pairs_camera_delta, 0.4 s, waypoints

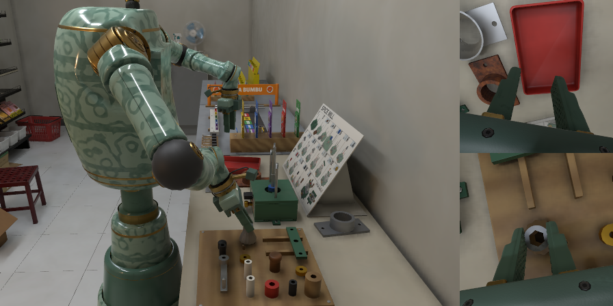R 50 192 1063, 50 81 32, 4 34 -94, 23. L -1 -97 1523, 0 94 34, 45 -31 84, 36. Base. Camera 1431, 0 -94 -34

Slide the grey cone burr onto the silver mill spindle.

R: position x=+22 y=-140 z=+6 rotation rx=+0.0 ry=+0.0 rz=-0.1 grip=-23 | L: position x=+0 y=+0 z=+0
